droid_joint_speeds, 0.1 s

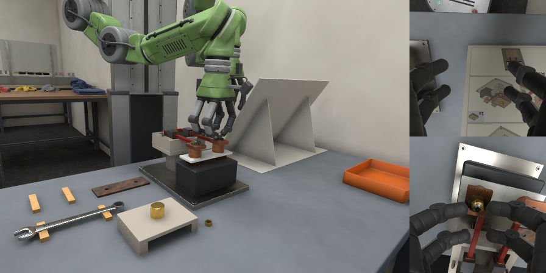R joints -32 -8 54 59 131 133 -133, 441 30 122, 0 0 -100, 45 -89 0, 19, tips 18 -18 131, 18 18 131, -18 17 130, -18 -17 130. L joints -6 -62 61 114 121 147 48, 259 180 169, 0 0 -100, -20 98 0, 71, tips 18 44 147, 18 -43 146, -18 -44 147, -18 44 146. Torso joints 821. Base. Camera 948 -262 271, -86 45 -25, 46 89 5

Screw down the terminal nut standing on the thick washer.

[0.00, 0.00, 0.00, 0.00, 0.00, 0.00, 0.00, 0.92, 0.000, 0.030, 0.000, 0.000, -0.020, 0.000, 0.000, -0.020, 0.000, 0.000, 0.020, 0.000, 0.00, 0.00, 0.00, 0.00, 0.00, 0.00, 0.00, 0.43, 0.000, 0.000, 0.000, 0.000, 0.000, 0.000, 0.000, 0.000, 0.000, 0.000, 0.000, 0.000, 0.000, 0.000, 0.000, 0.00]
